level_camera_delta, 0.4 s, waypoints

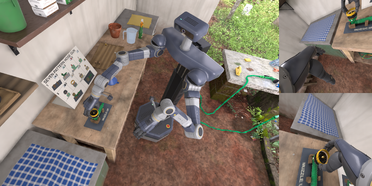R -218 844 439, 0 100 0, -64 0 -77, 53, tips 15 12 125, 24 80 125, 6 80 125, -10 43 56, -22 42 51. L 112 810 323, 0 100 0, 86 0 50, 96, tips 15 12 123, 21 -106 124, 4 -106 125, -13 -107 122, -28 -104 102. Base. Camera 982, 9 80 59, 99 -11 0

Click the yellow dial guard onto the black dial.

R501501502496500504485t501515499i499492500m500492499r500499500l500500500 L500500500500500500500 B500500500
